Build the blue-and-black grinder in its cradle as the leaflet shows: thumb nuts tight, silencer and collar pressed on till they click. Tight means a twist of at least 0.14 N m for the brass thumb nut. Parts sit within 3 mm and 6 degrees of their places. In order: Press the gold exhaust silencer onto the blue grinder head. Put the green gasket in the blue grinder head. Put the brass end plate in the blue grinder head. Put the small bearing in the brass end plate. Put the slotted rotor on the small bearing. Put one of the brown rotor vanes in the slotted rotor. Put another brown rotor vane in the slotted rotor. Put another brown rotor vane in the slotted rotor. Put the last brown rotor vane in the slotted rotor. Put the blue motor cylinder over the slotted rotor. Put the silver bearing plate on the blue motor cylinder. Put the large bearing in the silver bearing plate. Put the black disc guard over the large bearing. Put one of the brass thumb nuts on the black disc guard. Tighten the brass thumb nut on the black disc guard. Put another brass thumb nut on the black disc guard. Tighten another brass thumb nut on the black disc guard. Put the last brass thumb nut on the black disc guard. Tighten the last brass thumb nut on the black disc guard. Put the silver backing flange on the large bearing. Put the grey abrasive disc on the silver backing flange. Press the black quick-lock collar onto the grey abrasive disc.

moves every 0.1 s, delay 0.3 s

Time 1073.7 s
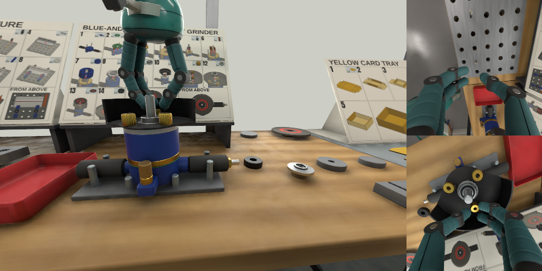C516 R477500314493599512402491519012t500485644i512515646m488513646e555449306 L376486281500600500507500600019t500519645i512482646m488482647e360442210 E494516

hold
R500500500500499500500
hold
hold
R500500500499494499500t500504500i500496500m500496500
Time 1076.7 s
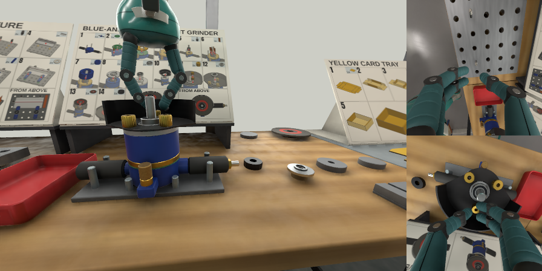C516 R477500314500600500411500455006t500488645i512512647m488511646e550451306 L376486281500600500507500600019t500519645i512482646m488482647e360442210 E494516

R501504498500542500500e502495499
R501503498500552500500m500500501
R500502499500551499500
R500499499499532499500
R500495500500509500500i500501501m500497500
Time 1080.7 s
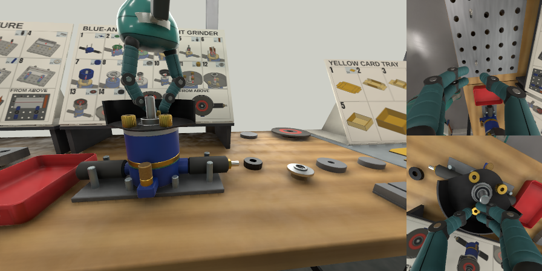C516 R477502314500600500409500458006t500487646i512511647m488511646e550453307 L376486281500600500507500600019t500519645i512482646m488482647e360442210 E494516

R501495500500509500500
R501495501500481500500
R500497501500458500500
R500500502500449500500e500501500
R500501502500451500500
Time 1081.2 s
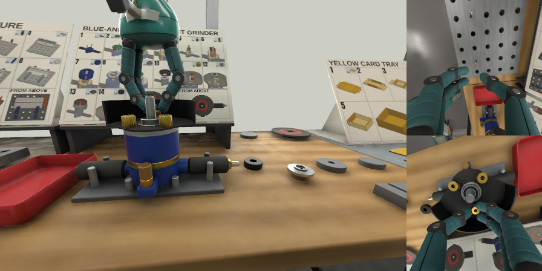C516 R477501314500600500400500508007t500488645i512511647m488512647e550451306 L376486281500600500507500600019t500519645i512482646m488482647e360442210 E494516

R500504501500469500500
R500508500500492500500
R500506499500520500500
R500504499500542499500
R500503499500552499500
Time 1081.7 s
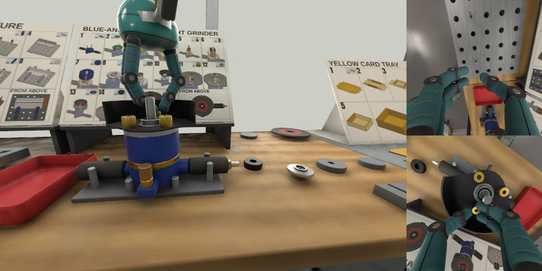C516 R477502314500600500420500440006t500488645i512511647m488511647e550453306 L376486281500600500507500600019t500519645i512482646m488482647e360442210 E494516

R500502498500551500500e502493499
R501498499500533500500t500501500
R501495500500509500500
R500495501500481500500
R500497501500458500500
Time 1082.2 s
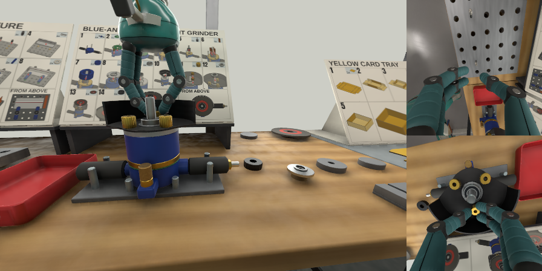C516 R476502314500600500400500504007t500487645i512511647m488511647e550452306 L376487281500600500507500600019t500519645i512482646m488482647e360442210 E494516

R500500502500449500500
R500501502500451500500
R500500501500469500500
R500500500500489500500
R500500500
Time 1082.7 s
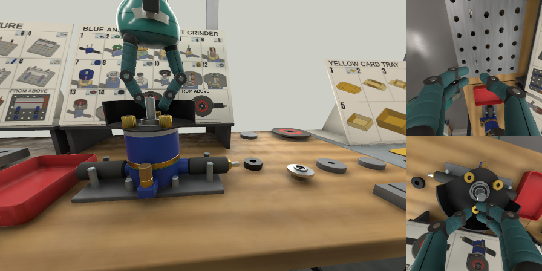C516 R477501314500600500411500455006t500488645i512511647m488511647e550453306 L376486281500600500507500600019t500519645i512482646m488482647e360442210 E494516

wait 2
R500504500
R500508500500503500500
R500506499500522500500e501498500
R501503499500542500500e501496500
R501503499500552499500
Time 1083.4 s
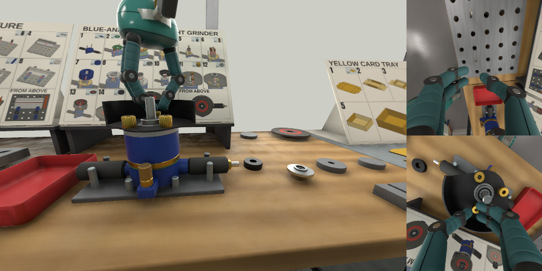C516 R477501314500600500421500439006t500488645i512511647m488511647e550454306 L376486281500600500507500600019t500519645i512482646m488482647e360442210 E494516

R500502498500550499500e500495499
R500499499500532500500
R500495500500508500500
R500495501500480500500
R500497501500458500500
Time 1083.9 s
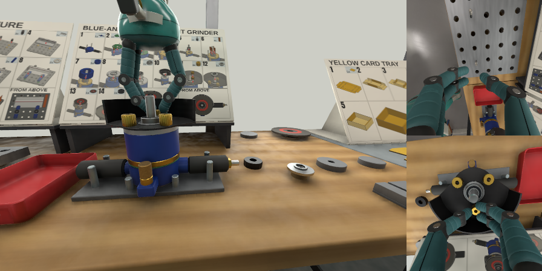C516 R477502314500600500400500504006t500488645i512510646m488511647e550452306 L376486281500600500507500600019t500519645i512482646m488482647e360442210 E494516

R500500502500449500500
R500501502499451500500e501502500
R500505501500469500500
R500507500500493500500
R500506499500520500500
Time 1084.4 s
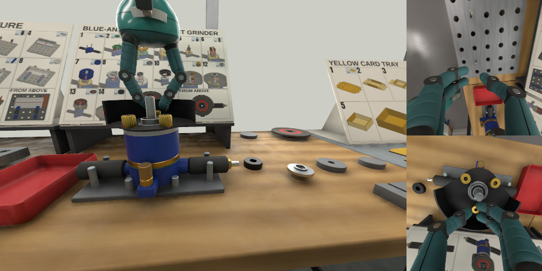C516 R477500314500600500407500463006t500488645i512511647m488511647e550453306 L376486281500600500507500600019t500519645i512482646m488482647e360442210 E494516

R501503499500542500500
R501503499500552499500
R500502499500551499500
R500498499500532500500
R500495500500509500500
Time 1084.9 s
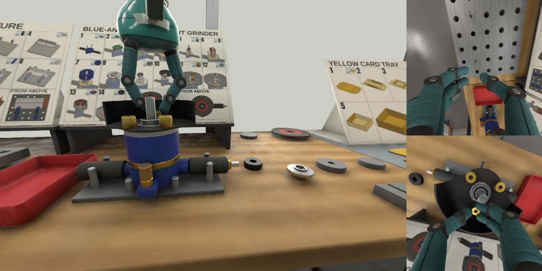C516 R477502314500600500406500466006t500488645i512511647m488511647e550453306 L376486281500600500507500600019t500519645i512482646m488482647e360442210 E494516

R500495501500481500500e501495499
R500498501500458500500
R500500501500449500500
R500501501500451500500
R500499502500469500500
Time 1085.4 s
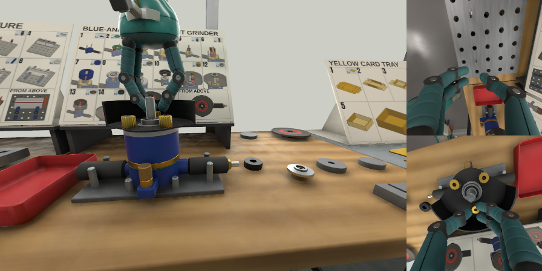C516 R477501314500600500400500508006t500488645i512511647m488511647e550452306 L376486281500600500507500600019t500519645i512482646m488482647e360442210 E494516

hold
R500500500
R500500500500500500500
hold
hold
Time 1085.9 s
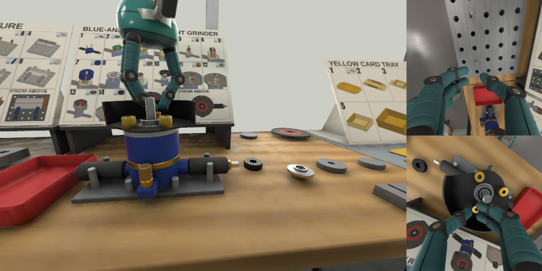C516 R477501315500600500421500439006t500488645i512511647m488511647e550454306 L376487281500600500507500600019t500519645i512482646m488482647e360442210 E494516

R500500500502512503500t500494500i500505500m500505500
R500500499503523506500e513496500
R500500499504526506500t500495500m500505500
R500499500504523505500
R500500500503515503500
R501500500501507501500
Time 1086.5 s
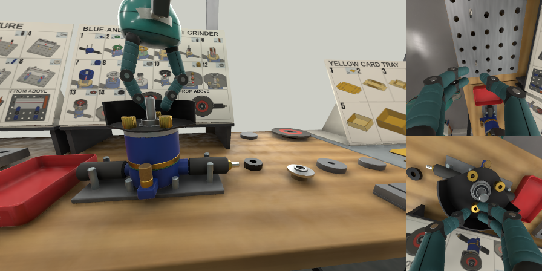C516 R477501314495600504409497458014t500483645i512515647m488515647e552453306 L376487281500600500507500600019t500519645i512482646m488482647e360442210 E494516

hold
R500500500500501500500
hold
hold
hold
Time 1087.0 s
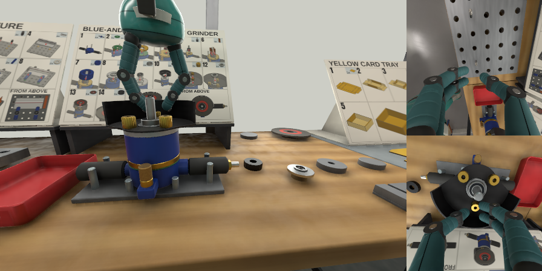C516 R477500315493599509403495476017t500482645i512516647m488516647e555453306 L376487281500600500507500600019t500519645i512482646m488482647e360442210 E494516

R500504499
R500507498
R500509498
R500509499
R500506499
hold
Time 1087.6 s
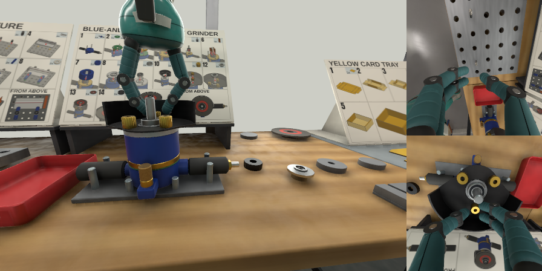C516 R477502314493599509403495476017t500482645i512516647m488516647e555453306 L376487281500600500507500600019t500519645i512482646m488482647e360442210 E494516

R501501500i500501500
hold
Rt500504500i500496500m500496500
Rt500505500m500495500
Rm500495500
Rt500500501i500495500m500495500
Rt500499500i500494500m500499500
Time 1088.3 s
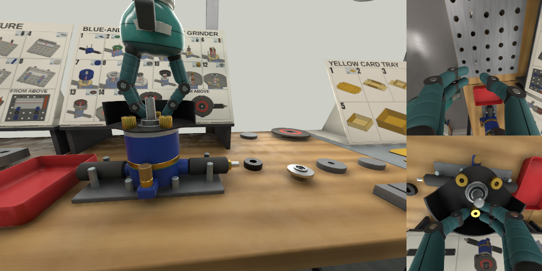C516 R477504314493599509403495476016t500483645i512516646m488516647e555455307 L376487281500600500507500600019t500519645i512482646m488482647e360442210 E494516

hold
Rt500500499i500494499m500500499
Ri500493499
Rt500502499i500498499m500499499
Rt500511496i500491496m500491497
Rt500521490i500483492m500484493
Rt500527486i500477489m500479490
R501501500500502500500
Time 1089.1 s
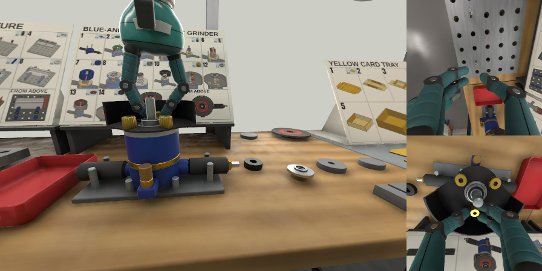C516 R476504314492599509403494477011t500484646i512512647m488512646e555455307 L376487281500600500507500600019t500519645i512482646m488482647e360442210 E494516

R501501499500516501500
R501501499500531502500t500524487
R501501499500537503500
R501501499501536503500e499494499
R501501499501523502500
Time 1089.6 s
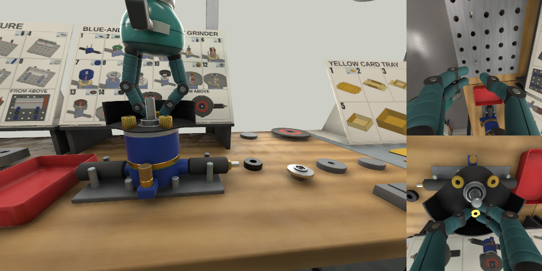C516 R477504314492599509401494487005t500488645i512510646m488510646e555455307 L376487281500600500507500600019t500519645i512482646m488482647e360442210 E494516

hold
hold
hold
hold
hold
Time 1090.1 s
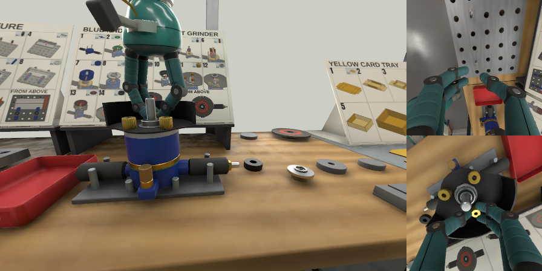C516 R477505313493599514406489534005t500488644i512510646m488510646e555453306 L376487281500600500507500600019t500519645i512482646m488482647e360442210 E494516

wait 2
Rt500523488m500479490
Rt500520490i500482492m500482492
R500501500t500509496i500492497m500492497
Rt500499500i500501500m500501500
R500501499t500498500i500502500m500502500
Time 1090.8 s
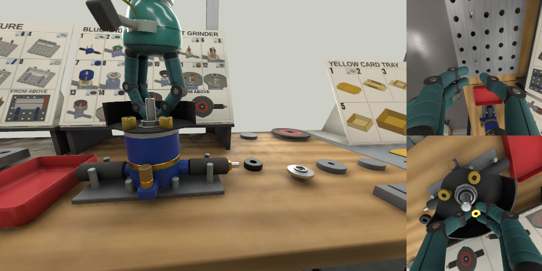C516 R477505313493599514406489534005t500488644i512510646m488510646e555453306 L376487281500600500507500600019t500519645i512482646m488482647e360442210 E494516

Rt500497500i500503500m500503500
R500501500500500500500
hold
Rt500498500m500501499
Ri500500499
Rt500498500
R500500500t500497501
R500496500
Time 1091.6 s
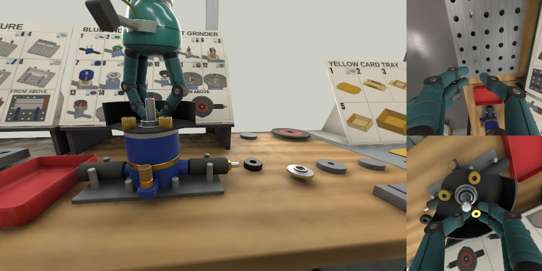C516 R477505313493599514407489534012t500485644i512514646m488514646e555453306 L376487281500600500507500600019t500519645i512482646m488482647e360442210 E494516

R500491500
R500489501t500501500i500499500
R500492501500499499500t500502500i500501500m500501500
R500496502499487498500t500501501i500502501m500501501
R500499502499472498500
R500500502500463497500t500499501m500501501
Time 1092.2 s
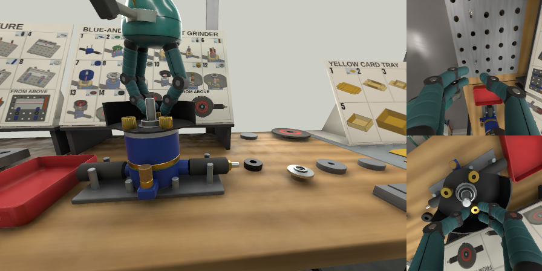C516 R477502313493599514407489534015t500483645i512514646m488515646e555452306 L376487281500600500507500600019t500519645i512482646m488482647e360442210 E494516

R499500501500462497500t500499500i500501500
R499501500500474498500t500499500
hold
hold
R500503500500500498500
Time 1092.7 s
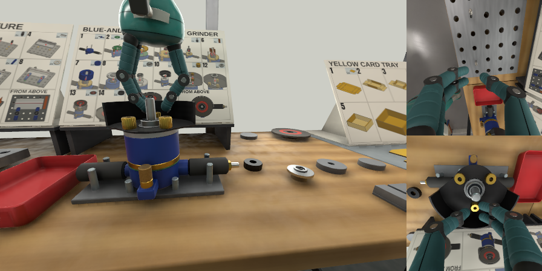C516 R477501314492599509402494480016t500483645i512516647m488516647e555453306 L376487281500600500507500600019t500519645i512482646m488482647e360442210 E494516

R501507499499500497500
R500509499499500498500
R500509500
R500505500
hold
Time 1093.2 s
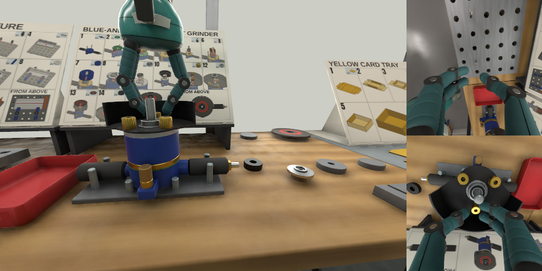C516 R477503314495600508403497476016t500483645i512516647m488516647e554454306 L376487281500600500507500600019t500519645i512482646m488482647e360442210 E494516

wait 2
Rt500504500i500496500m500496500
Rt500505500m500495500
Rt500505500i500495500m500495500
Ri500495500m500498500
Rt500500499i500495500m500500499
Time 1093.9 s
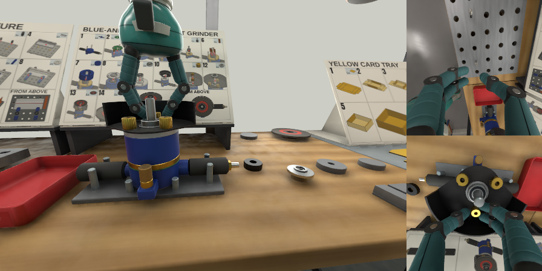C516 R477504314495600508403497476014t500484645i512515647m488515647e553455307 L376487281500600500507500600019t500519645i512482646m488482647e360442210 E494516

Rt500502499i500499499m500498499
Rt500512495i500492496m500491496
Rt500522490i500485493m500483493
Rt500527485i500479490m500478490
hold
Rt500523488i500481492m500482492
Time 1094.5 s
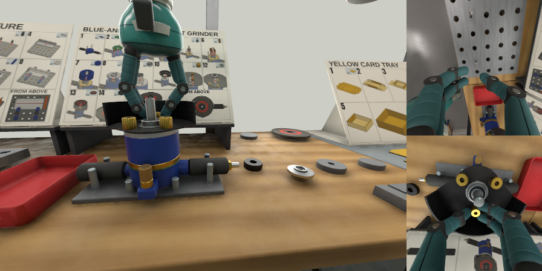C516 R477504314495600508403497476009t500486645i512513647m488513646e554455307 L376487281500600500507500600019t500519645i512482646m488482647e360442210 E494516

Rt500518491i500485494m500485494
Rt500521489i500483493m500483493
R500500499500503500500t500525486i500480491m500480491
R500500499500517501500e500496500
R500500499501531503500
R500500498502538504500
R500500499502537503500
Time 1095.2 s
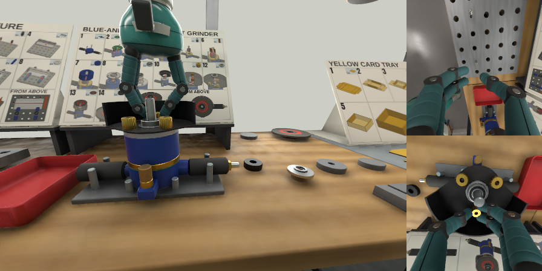C516 R477504314495600508402497481005t500489645i512512646m488511646e554455306 L376487281500600500507500600019t500519645i512482646m488482647e360442210 E494516

R500500499501524502500t500522488i500482492m500482491
Rt500517492i500486495m500486494
hold
Ri500486494
hold
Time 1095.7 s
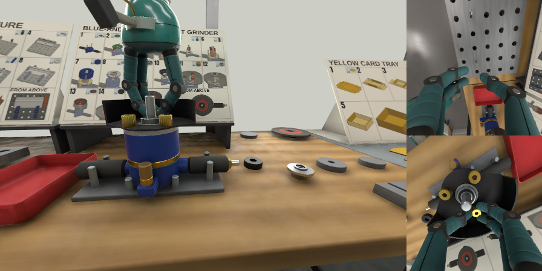C516 R477504314496599513407491536005t500489645i512512646m488511646e553453307 L376486281500600500507500600019t500519645i512482646m488482647e360442210 E494516

Rt500513494i500489495m500489495
Rt500505498i500496499m500496499
Rt500499500i500501500m500501500
Rt500498500i500502500m500502500
R500501499t500497500i500503500m500503500
Rt500497500i500503500
R499501500m500502500
Rt500497500m500502500
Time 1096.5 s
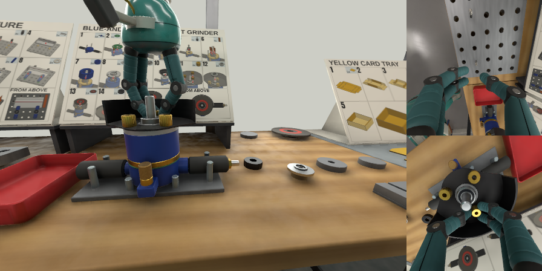C516 R477504314496599513407491535010t500487645i512514647m488513647e553453307 L376486281500600500507500600019t500519645i512482646m488482647e360442210 E494516

Rm500503500
Ri500499500
R500500500t500498501m500504500
R500495500
R499490500t500498501m500504500
R499490501t500499500m500503500
R500493502500498500500t500501500
R501497502499484498500t500501500m500501500e501496499
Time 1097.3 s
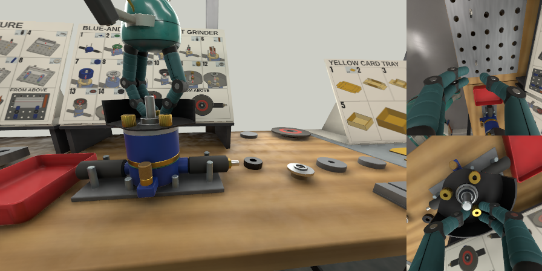C516 R477502313496599513407491535015t500483645i512516647m488515646e554453307 L376486281500600500507500600019t500519645i512482646m488482647e360442210 E494516

R500499502498469497500t500500501m500499500
R499500502498461496500t500499500i500501500
R500501502499462496500
R499499501500477498500
R500500500500492500500
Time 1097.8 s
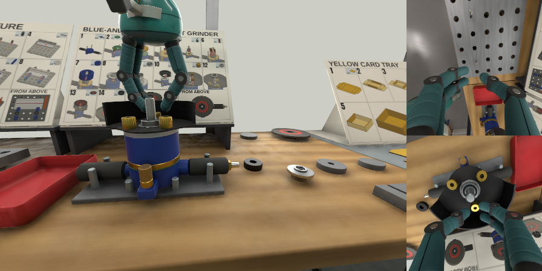C516 R477501314495599510400495505016t500483646i512516647m488518646e553452306 L376487281500600500507500600019t500519645i512482646m488482647e360442210 E494516

hold
hold
hold
R500504499
R500508498
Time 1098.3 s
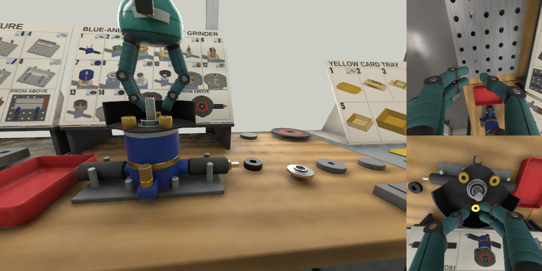C516 R477501314495600508403497476017t500483645i512517647m488517646e553453306 L376487281500600500507500600019t500519645i512482646m488482647e360442210 E494516

R500509498
R500508499
R500505500
hold
hold
hold
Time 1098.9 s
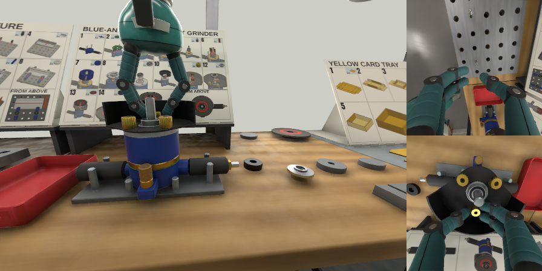C516 R477504314495600508403497477017t500483645i512517647m488517646e554455307 L376487281500600500507500600019t500519645i512482646m488482647e360442210 E494516

Rt500504500i500496500m500496500
Ri500495500
Rt500504500m500495500
Rt500504500i500495500m500495500
Rt500499500i500494500m500499500
Rt500499500
Ri500493499m500501499
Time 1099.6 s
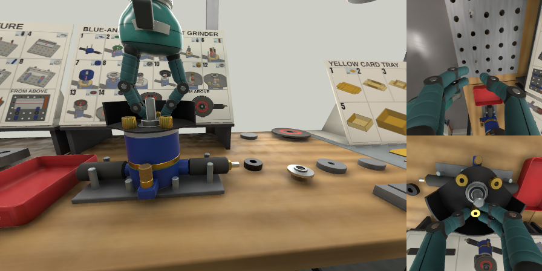C516 R477504314495600508403497477011t500486646i512514647m488513647e554455307 L376487281500600500507500600019t500519645i512482646m488482647e360442210 E494516

R501502500t500507498i500495498m500495499
Rt500518492i500488494m500487495
Rt500526486i500481490m500480491
Rt500527485i500479489m500479490
Rt500525486
R500501500500502500500
R501501499500516501500m500481491
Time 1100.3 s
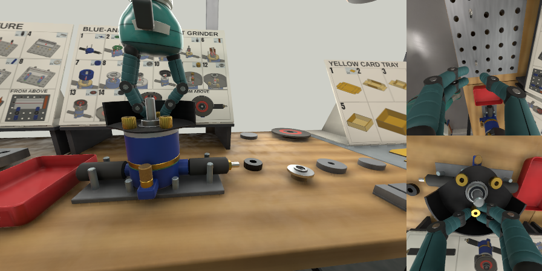C516 R477504314495600508403497477006t500488645i512511646m488511646e554455307 L376487281500600500507500600019t500519645i512482646m488482647e360442210 E494516

R501500499501532502500i500480491e500496500
R500500499502539503500
R500500499502537503500
R501500499501524502500
Rm500479490
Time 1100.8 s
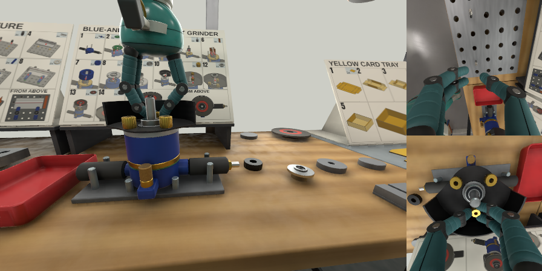C516 R477504314495599509400495493005t500488644i512511646m488510646e554455307 L376487281500600500507500600019t500519645i512482646m488482647e360442210 E494516

hold
hold
Rt500512494i500490496m500489495
R500500500t500499500i500499500m500499500
Rt500498500i500501500m500501500
Rt500498500i500503500m500502500
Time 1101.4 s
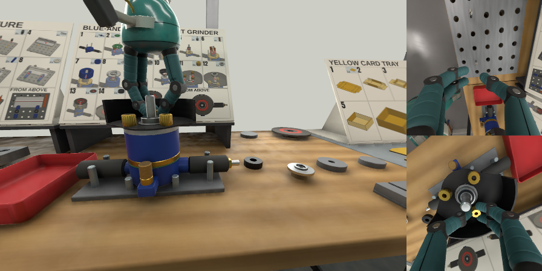C516 R477504314496599513407492535007t500488644i512511646m488512647e553453307 L376486281500600500507500600019t500519645i512482646m488482647e360442210 E494516

Rt500498500m500503500
R500501500
Ri500501500
Rt500501500m500502500
hold
Ri500500499
R500498500m500503500
R500493500
R500489500t500499500
R500491501
R500495502500492500500i500501500e501495499
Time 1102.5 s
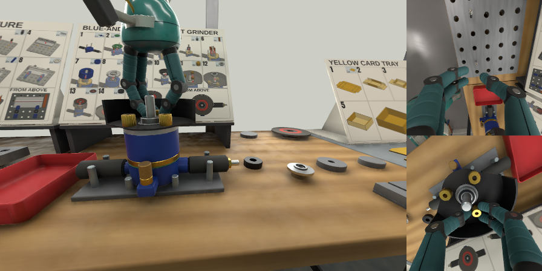C516 R477503313496599513407492535012t500486645i512515646m488515647e553453307 L376486281500600500507500600019t500519645i512482646m488482647e360442210 E494516

R500498503499476498500t500498501i500502501e502499500
R500499503498464497500
R499501502498460496500t500498501
R499499501500469497500
R500501500500485498500t500499500
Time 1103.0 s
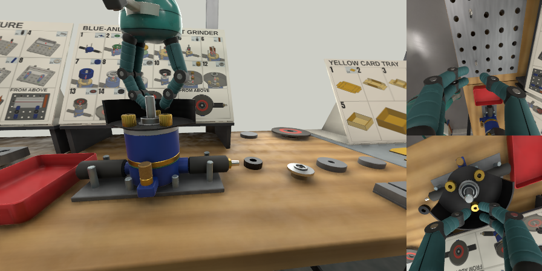C516 R477500314495599511401494512015t500485645i512515646m488517647e554451306 L376486281500600500507500600019t500519645i512482646m488482647e360442210 E494516

Rt500499500
R500500500
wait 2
R499500500499493500500t500505500i500495500m500495500
R499500500498485499500
R500500500497480497500m500495500e496498499
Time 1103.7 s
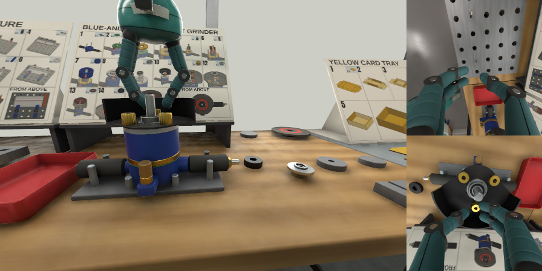C516 R477499314496600508403498477017t500483646i512516647m488517647e553452307 L376485281500600500507500600019t500519645i512482646m488482647e360442210 E494516

R500500500496478496500t500503499i500498499m500498499
R500500500497480497500t500507497i500495498m500495498
R500502500497485498500t500501500i500499500m500499500
R500500500499492499500t500499501
hold
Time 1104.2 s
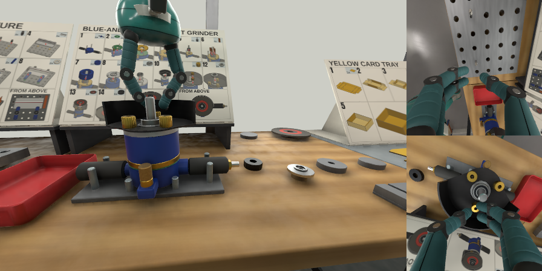C516 R477500314498600503413499451007t500487645i512512647m488512646e551453306 L376486281500600500507500600019t500519645i512482646m488482647e360442210 E494516

hold
hold
R500504500
R500508500500503500500
R500507499500522500500
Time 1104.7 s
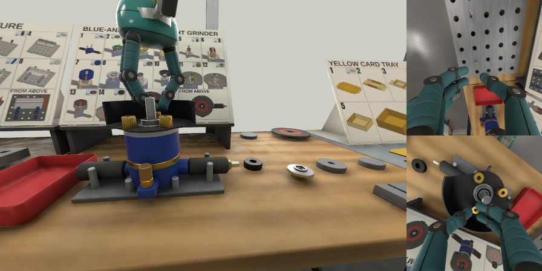C516 R477501314500600500421500439006t500488646i512511646m488511646e550454306 L376487281500600500507500600019t500519645i512482646m488482647e360442210 E494516

R500503498500542499500
R500502498500551499500e500494499
R500501498500550500500i500501500
R501498499500532500500t500502499m500498500
R501494500499508500500m500497499
